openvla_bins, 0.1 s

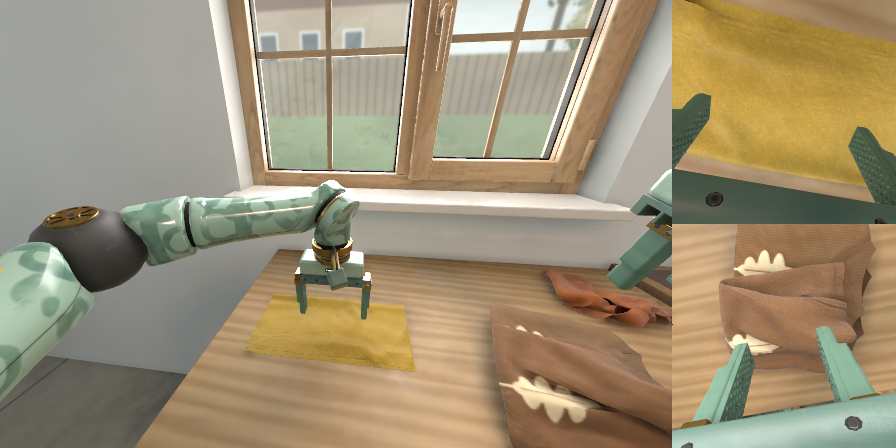R 355 60 248, 5 80 60, 99 3 -11, 51. L -5 168 445, 1 92 39, -99 -4 12, 110. Base. Head 9 23. Camera 1165, 0 -92 -39

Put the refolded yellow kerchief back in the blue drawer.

128 128 128 128 128 128 117 128 134 131 128 127 128 255 128 128 128 128 128
